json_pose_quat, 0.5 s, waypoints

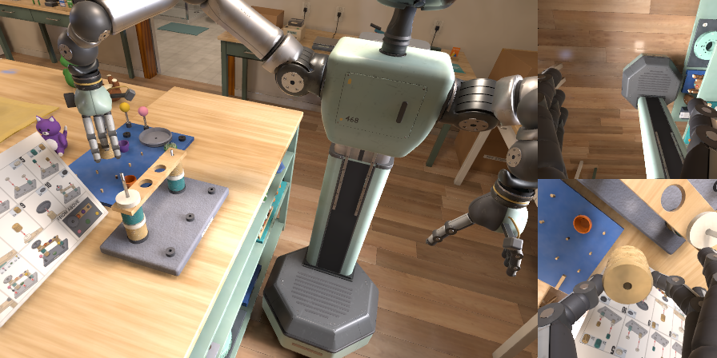R 414 -652 1120, 1 0 -100, 71 70 0, 43, tips 0 -31 145, 23 78 145, 0 30 146, -23 78 145. L 415 250 1093, 0 0 -100, 0 -100 0, 126, tips 0 76 145, 23 -74 147, 0 -74 147, -23 -74 147. Base. Camera 980 -34 1611, -75 -22 -63, -33 94 7
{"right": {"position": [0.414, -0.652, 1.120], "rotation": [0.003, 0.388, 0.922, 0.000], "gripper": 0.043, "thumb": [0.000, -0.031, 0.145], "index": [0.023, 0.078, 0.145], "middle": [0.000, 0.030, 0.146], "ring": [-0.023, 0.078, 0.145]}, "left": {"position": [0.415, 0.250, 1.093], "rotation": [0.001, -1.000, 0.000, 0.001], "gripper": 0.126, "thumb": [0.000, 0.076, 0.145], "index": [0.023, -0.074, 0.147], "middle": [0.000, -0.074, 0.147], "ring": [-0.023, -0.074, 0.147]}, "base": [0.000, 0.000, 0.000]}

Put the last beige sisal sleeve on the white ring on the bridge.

{"right": {"position": [0.481, -0.582, 1.169], "rotation": [0.002, 0.603, 0.798, 0.002], "gripper": 0.029, "thumb": [0.000, -0.020, 0.143], "middle": [0.000, 0.013, 0.142], "ring": [-0.023, 0.079, 0.145]}, "left": {"position": [0.415, 0.251, 1.092]}}
